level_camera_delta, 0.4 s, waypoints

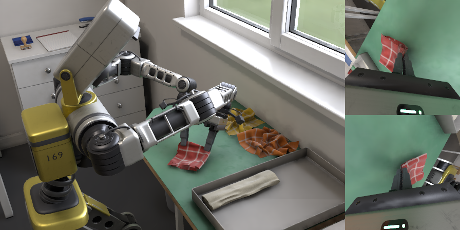R 84 838 1195, -35 85 -40, -35 -52 -78, 3. L 1 837 1233, -8 85 -53, 36 52 78, 4. Base. Camera 875, -3 50 86, 100 5 0

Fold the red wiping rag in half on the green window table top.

R505514511500500500497 L504514511500500500496 B499500500
